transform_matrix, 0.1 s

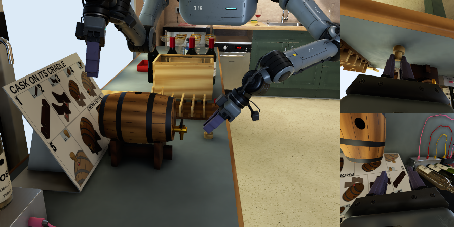R 729 -244 275, 41 3 -91, 84 38 39, 56. L 475 30 40, 7 -67 -74, 99 10 -1, 18. Base. Camera 1455 124 464, -91 -21 -36, -22 97 0
right matrix: -0.356 0.838 0.413 0.729 0.925 0.378 0.030 -0.244 -0.131 0.393 -0.910 0.275; gripper: 0.056
left matrix: -0.081 0.995 0.065 0.475 0.738 0.103 -0.667 0.030 -0.670 -0.006 -0.743 0.040; gripper: 0.018
base: 0.000 0.000 0.000

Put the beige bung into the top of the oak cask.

left matrix: -0.082 0.994 0.067 0.475 0.739 0.106 -0.666 0.030 -0.669 -0.005 -0.743 0.044; gripper: 0.012
